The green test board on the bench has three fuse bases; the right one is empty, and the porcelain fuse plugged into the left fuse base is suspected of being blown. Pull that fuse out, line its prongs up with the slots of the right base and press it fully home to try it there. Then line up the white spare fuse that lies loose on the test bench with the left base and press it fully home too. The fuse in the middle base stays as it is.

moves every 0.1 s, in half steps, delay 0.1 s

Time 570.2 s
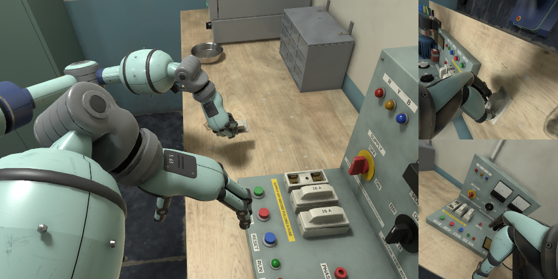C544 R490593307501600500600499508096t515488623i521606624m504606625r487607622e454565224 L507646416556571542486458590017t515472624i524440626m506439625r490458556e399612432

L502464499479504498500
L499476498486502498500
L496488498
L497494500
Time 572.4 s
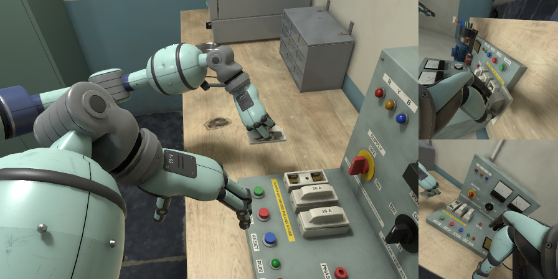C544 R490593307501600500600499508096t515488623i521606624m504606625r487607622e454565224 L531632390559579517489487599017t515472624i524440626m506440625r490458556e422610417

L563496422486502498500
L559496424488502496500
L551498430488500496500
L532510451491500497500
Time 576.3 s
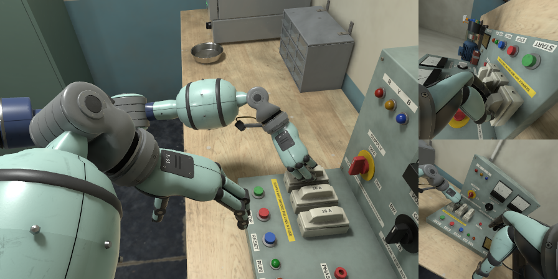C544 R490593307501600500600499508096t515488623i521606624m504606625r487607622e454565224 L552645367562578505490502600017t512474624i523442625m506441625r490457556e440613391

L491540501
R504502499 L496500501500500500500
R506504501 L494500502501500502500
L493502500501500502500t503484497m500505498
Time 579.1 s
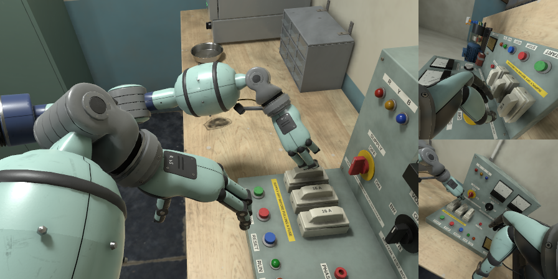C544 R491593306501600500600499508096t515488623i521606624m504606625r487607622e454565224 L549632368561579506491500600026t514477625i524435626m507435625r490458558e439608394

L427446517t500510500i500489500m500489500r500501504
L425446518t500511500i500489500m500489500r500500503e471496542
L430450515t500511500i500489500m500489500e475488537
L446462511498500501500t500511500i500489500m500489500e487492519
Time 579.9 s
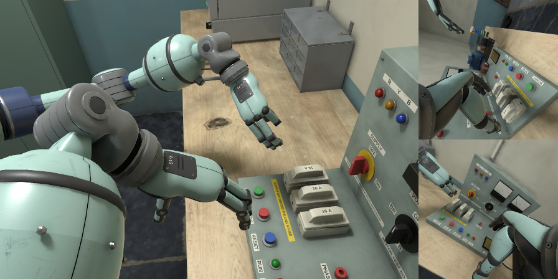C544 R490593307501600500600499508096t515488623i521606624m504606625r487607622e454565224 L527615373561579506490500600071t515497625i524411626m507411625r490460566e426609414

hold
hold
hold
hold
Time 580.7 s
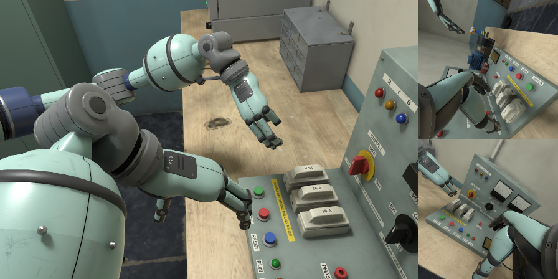C544 R490593307501600500600499508096t515488623i521606624m504606625r487607622e454565224 L527615373561579505490500600070t515496625i524411626m507411625r490460566e426609414

done
